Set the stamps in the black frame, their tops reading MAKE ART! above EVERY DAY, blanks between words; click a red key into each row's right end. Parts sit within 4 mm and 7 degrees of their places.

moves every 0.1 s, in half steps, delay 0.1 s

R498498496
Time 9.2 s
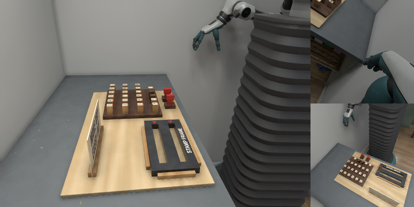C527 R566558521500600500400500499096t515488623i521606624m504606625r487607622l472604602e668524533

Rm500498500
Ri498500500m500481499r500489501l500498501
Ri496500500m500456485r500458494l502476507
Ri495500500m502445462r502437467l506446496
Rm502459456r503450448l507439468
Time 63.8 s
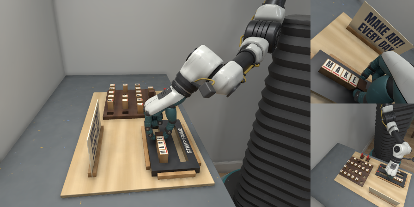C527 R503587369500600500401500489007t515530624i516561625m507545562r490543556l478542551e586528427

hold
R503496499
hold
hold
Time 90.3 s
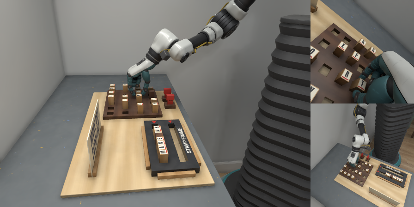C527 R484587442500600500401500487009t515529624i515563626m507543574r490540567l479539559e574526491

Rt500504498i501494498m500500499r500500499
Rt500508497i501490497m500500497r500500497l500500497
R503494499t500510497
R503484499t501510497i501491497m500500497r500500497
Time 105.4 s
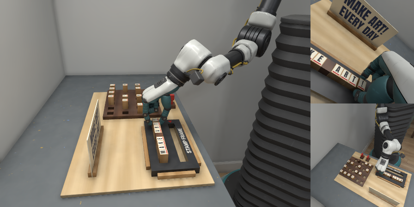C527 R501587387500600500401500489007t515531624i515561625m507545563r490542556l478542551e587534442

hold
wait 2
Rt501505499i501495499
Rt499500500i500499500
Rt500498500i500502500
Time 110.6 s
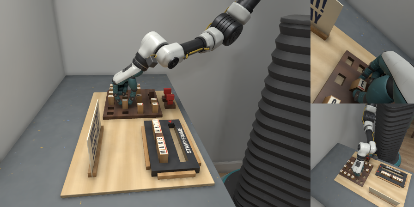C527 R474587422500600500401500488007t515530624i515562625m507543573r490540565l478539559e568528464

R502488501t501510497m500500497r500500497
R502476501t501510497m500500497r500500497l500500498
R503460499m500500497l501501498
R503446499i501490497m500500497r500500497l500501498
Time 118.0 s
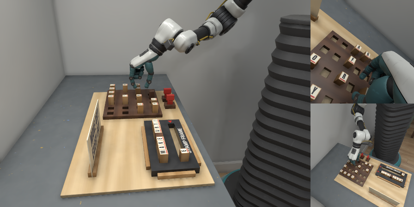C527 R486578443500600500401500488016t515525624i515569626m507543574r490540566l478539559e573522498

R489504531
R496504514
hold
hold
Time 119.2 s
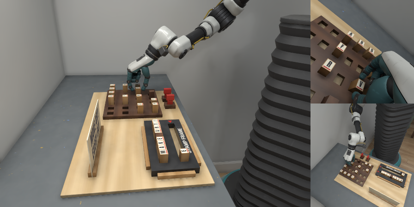C527 R483586451500600500401500488016t515525624i515569626m507543574r490540566l478539559e573520500

hold
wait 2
Rt500503501i500495500
hold
Rt499504500i500494500
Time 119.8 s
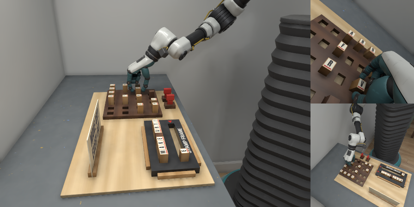C527 R483587451500600500401500488015t515526624i515568626m507543574r490540566l478539559e573521499

Rt500501500i500498500
Rt500506499i501494499m500500499r500500499l501500499
Rt500503500i500498500m500500501r500500501l501500500
Rt500504499i500495499m499500500r500501500
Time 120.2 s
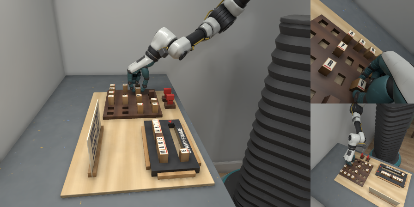C527 R483587451500600500401500488009t515529624i515563626m507543574r490540566l478539559e573521499

Rt500507498i501491498m500500498r500501498l500500498
R501490498t501509497i502489496m500500497r500500497
R501478498t501508498i502492497m500500497r500500497l501500497
R501462498i501492498m500500497r500500497l501501498
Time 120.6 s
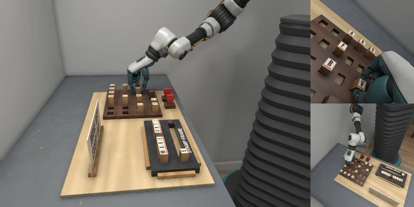C527 R483586451500600500401500488006t515530624i516561625m506543572r490541564l479539558e573521500

R501446498t501511497i501491497m500500497r500500497l501501498
R503442495t501512497i501489497m500500497r500500497l500500498
R506448487m500500497r500500497l500500498
R514462468t501511497i502490497m500500497l500500498
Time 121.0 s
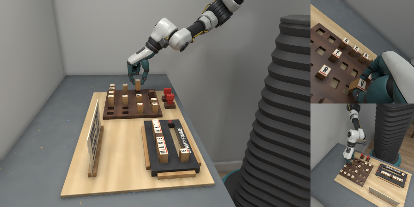C527 R483577451499600500401499488006t515530624i516561625m506544568r490540561l479540555e570515505

R521476447501500498500t501510497m500500497r500501497l500501498
R529486423t501508498i501492498m500500497l500501498
R535494408t501507498i501493498m500501498
R537496400r500502499
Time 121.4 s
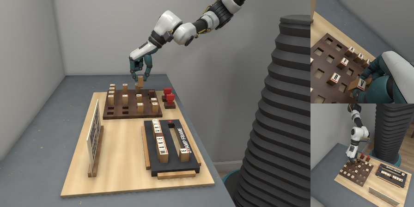C527 R487572441500600500401500488006t515531624i516561625m507544565r490541557l479541552e571519499

R538498398t501506499i501493498r500501500
R538498398i500494498m500500501r500501501l500500501
R540498399m500500502
R540496399t500506499r500500501l500500502
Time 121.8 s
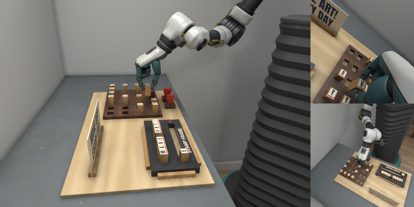C527 R495572420500600500401500488007t515530624i516561625m507545564r490542557l478541552e579532477

R540498399t500505499i501495499m500500502r500499501
R539498401r500499501l501499501
R539498401m500499502r500499501l501499501
R539496401t500504499i500496499r500500502
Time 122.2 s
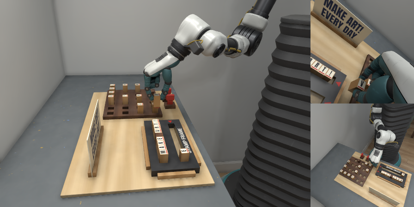C527 R503572399500600500401500488007t515530625i516562626m507544566r490542559l478541554e587537454

R540496399t500503499i500497499m500500502l500500502
R539498401t500502499m500500502r500500502
R539498401m500500503r500499502l500499502
R538500410t501504499i501496499
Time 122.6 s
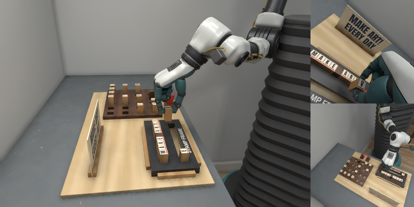C527 R510572378500600501401500488008t515530624i515562626m507544568r490542561l479540555e593534435

R532506423t501508498i501492498m499500500r499500500l501500500
R525518444t501511497i501490497m500500497r499501498l501501498
R517528463r500500497
R512534479m500500497r500501497l500500498
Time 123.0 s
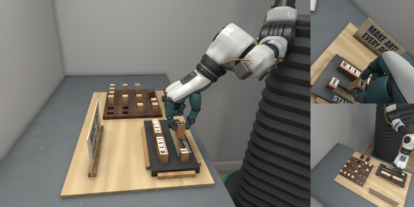C527 R517574361500600501401500488007t515530624i515561625m506544569r490541561l479540556e596529422

R506530487m500500497r500501497l500500498
R505520496t501509498m500500497l500500498
hold
Rm500501498r500501498l500501498
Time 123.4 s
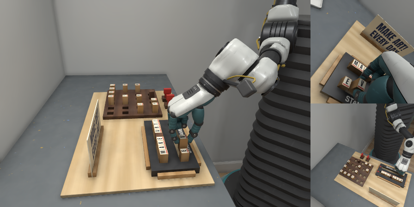C527 R518581358500600501401500488006t515530624i515561625m507544565r490542558l478540553e596528421

R503498499i501492498
R503498499t500508498
Rt500507498i501493498
R502496501499500502500t500506499i501494498m500500501r500500501l501500501
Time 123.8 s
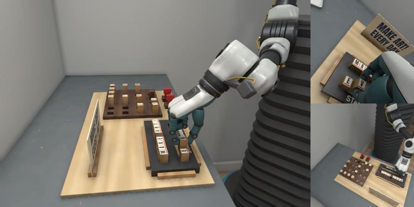C527 R518581358500600500401500488007t515531624i515561626m507545563r490543556l478541551e596528421

R503500499498500503500t501505499i501495498m500500502r500499502l501500502
R503506499t501504499i501495499m500499503r500499503
R503514499t501505499l500499502
R502518501t500508498i501492498
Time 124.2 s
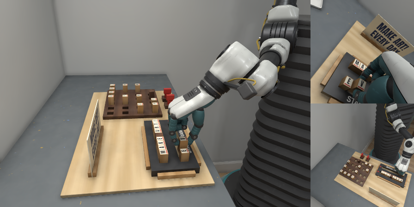C527 R518582358499600499401499488007t515530624i516561625m507544565r490542558l479541553e597528421

R500518500t500507499i501493498l501500500
R501514498t500505499i500494498
R502506497t500504499i500495499
R503500495t500503499i500497499m500500502r500500501l500500501
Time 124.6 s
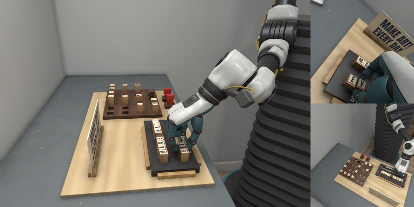C527 R518586358499600500401499488007t515530625i516561626m507544566r490542559l479541553e596528421

R503498495m500500503r500499502l500499502
Rt500503499i500498499r500499503
R503498499i501497499m500500502l500499502
Rt501507498i501494498r500500501l500500501
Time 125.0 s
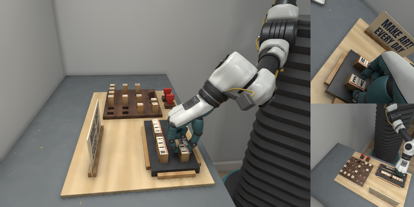C527 R518587357499600499401499488007t515530624i515562625m507544569r490541561l479540555e596527420

Rt501510497i501490497m500500498r500501498l500501499
Rt502512497i502489497m500500497l501501498
Rt501505499i501494499m500500499r500500499l500500499
Rt500499500i500501500m500500502r500499501l500499501
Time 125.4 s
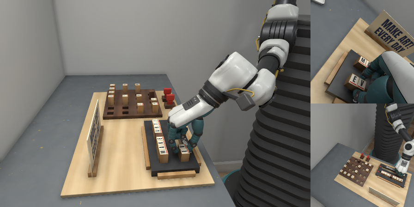C527 R518587357499600499401499488006t515531624i515561625m507544568r490542560l479540555e596527420

Rt500497500i500503500
Rt500495500i500505500r500500501
Rr500500501
Ri500504500m500500502r500500502l500500501
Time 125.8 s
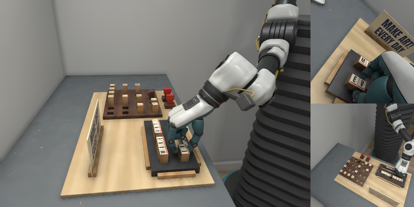C527 R518587357499600499401499488011t515528624i516564625m507544569r490541561l478539556e596527420

Ri499503500l500500502
Rm499500502r500500502
R503490499m499500502r500500502l501500502
R503480499m499500502
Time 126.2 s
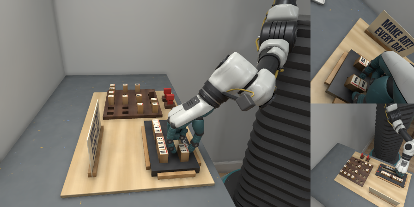C527 R518587357499600499401499488015t515525624i515568625m507544571r490541563l478539557e596527420

R501468503m500500502r500500502
R498458506l500500501
R492460519m500500501
R481472536
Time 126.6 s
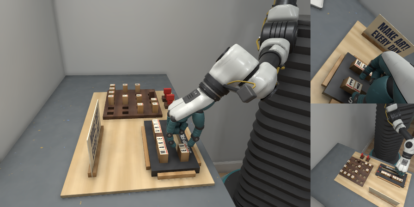C527 R517581357499600499401499488016t515525624i515569626m506543574r491541566l479539559e596528421

R467486557
R453492575
R447496587
R447496592
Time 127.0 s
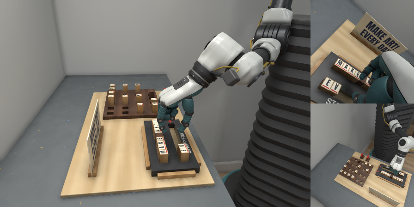C527 R511578368499600499401499488016t515525624i515569626m506543574r491541566l479539559e593531428

R447496592
R447496592
R446496589
R445496591
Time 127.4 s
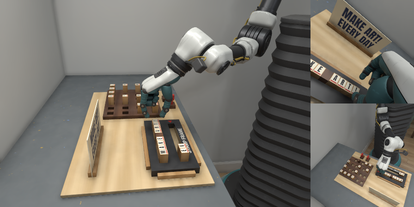C527 R499578387499600499401499488016t515525624i515569626m506543574r491541566l479539559e586534443

R446496589
R445496591501500498500
R445496591
R445496591
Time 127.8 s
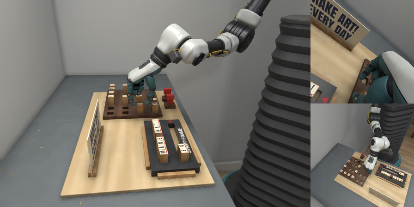C527 R487578406500600499401500488016t515525624i515569626m506543574r491541566l479539559e577533458

R447496592
R447496592
R447496592
R446496589
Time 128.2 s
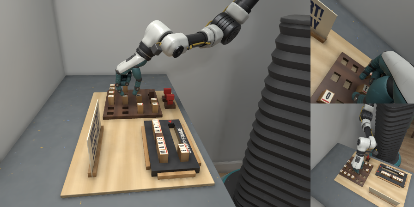C527 R475578426500600500401500488016t515525624i515569626m506543574r491541566l479539559e568527473

R446496589
R445496591
R449496584
R460498567
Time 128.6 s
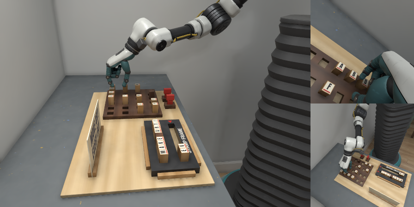C527 R464578445500600500401500488016t515525624i515569626m506543574r491541566l479539559e561520482

R474500547
R485504526
R494502513
hold
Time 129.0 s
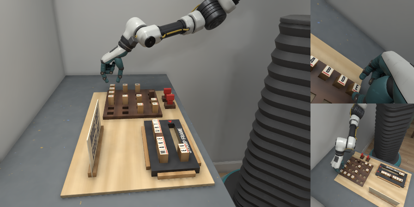C527 R457579456500600499401500488016t515525624i515569626m506543574r491541566l479539559e557516483

R502496501
hold
hold
R503504499
R504512501
